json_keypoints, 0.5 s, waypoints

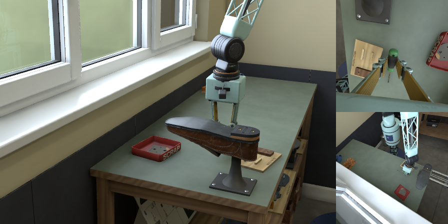R 676 384 846, -2 -6 -100, 96 -27 0, 31. Base. Camera 692 1876 1429, 12 -94 -31, -99 -13 2
{"arm": {"points": [678.0, 390.8, 966.0, 651.5, 390.8, 846.2, 700.7, 377.0, 846.2]}, "base": [0.0, 0.0, 0.000]}

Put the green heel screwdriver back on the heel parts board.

{"arm": {"points": [678.3, 385.3, 930.2, 670.1, 393.0, 810.3, 689.5, 387.6, 810.3]}, "base": [-0.2, 0.0, 0.000]}
